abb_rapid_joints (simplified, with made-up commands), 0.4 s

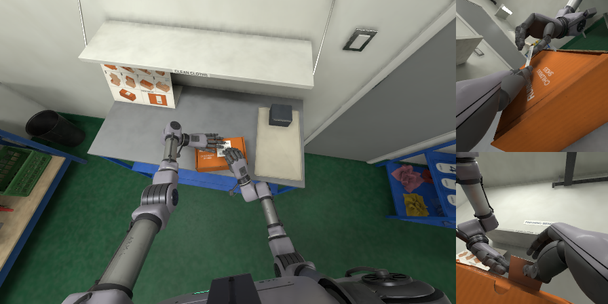R joints -11 -6 83 148 -44 -143, 477 -32 132, 87 43 -25, 29 -4 96, 20, tips 15 29 124, 22 64 125, 5 64 126, -12 65 122, -32 65 109. L joints 40 -4 41 53 -84 -100, 556 59 39, 2 -32 -95, 7 94 -32, 30, tips 55 -104 75, 30 -143 97, 5 -154 101, -20 -145 98, -44 -120 88. Torso joints 595. Base. Head -8 69. Camera 216 -8 833, 36 -5 -93, -14 -99 0
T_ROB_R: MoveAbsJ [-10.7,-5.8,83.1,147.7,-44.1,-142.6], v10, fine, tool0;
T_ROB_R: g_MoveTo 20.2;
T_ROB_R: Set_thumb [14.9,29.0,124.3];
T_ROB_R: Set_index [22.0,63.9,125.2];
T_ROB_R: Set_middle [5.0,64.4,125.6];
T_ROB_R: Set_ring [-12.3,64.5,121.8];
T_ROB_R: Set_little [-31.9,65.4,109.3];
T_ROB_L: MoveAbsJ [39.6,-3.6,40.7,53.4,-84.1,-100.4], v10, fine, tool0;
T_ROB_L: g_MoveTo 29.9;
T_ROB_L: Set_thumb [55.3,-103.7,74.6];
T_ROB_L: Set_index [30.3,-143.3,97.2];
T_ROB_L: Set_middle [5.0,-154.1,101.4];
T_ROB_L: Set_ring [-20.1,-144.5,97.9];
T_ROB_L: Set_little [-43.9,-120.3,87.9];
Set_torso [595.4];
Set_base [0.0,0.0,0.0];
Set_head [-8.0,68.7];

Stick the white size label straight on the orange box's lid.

T_ROB_R: MoveAbsJ [-14.8,-6.3,86.6,147.2,-44.8,-142.6], v80, fine, tool0;
T_ROB_R: g_MoveTo 19.5;
T_ROB_R: Set_thumb [15.7,29.0,124.3];
T_ROB_R: Set_index [22.1,64.0,125.2];
T_ROB_R: Set_middle [5.0,64.0,124.7];
T_ROB_R: Set_ring [-12.1,63.8,121.9];
T_ROB_R: Set_little [-32.4,65.9,109.1];
T_ROB_L: MoveAbsJ [39.1,-4.1,41.4,51.2,-83.7,-99.6], v30, fine, tool0;
T_ROB_L: g_MoveTo 15.0;
T_ROB_L: Set_thumb [55.3,-103.7,74.7];
T_ROB_L: Set_index [29.3,-138.6,102.5];
T_ROB_L: Set_middle [5.0,-144.7,110.5];
T_ROB_L: Set_ring [-20.1,-143.4,98.7];
T_ROB_L: Set_little [-44.6,-122.3,84.9];
